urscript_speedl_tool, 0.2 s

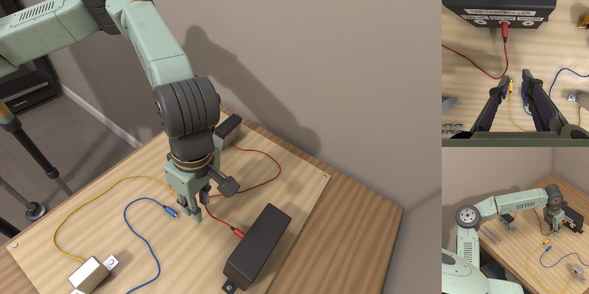R -7 450 225, 8 100 -6, -60 0 -80, 26. Base. Camera 530, 7 76 65, 100 -9 0

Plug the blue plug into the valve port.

speedl(in_tool([-0.214, 0.068, 0.000, 0.02, 0.01, -0.07]), a=5)
rq_move(200)
set_base([0.000, 0.000, 0.00])
